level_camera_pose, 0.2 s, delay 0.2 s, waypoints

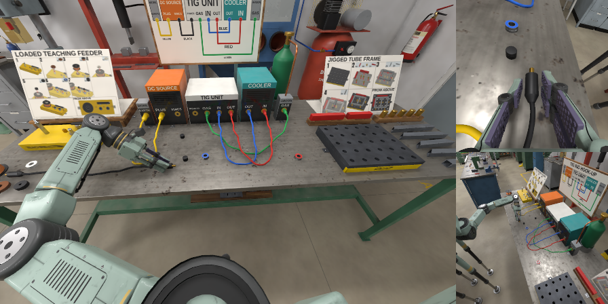R -251 478 426, 77 64 -8, 7 -21 -98, 30. Base. Camera 504, 0 70 72, 100 0 0
R437620357577564492507479402030 B500500500

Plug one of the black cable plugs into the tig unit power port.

R437620357576564492507479402000
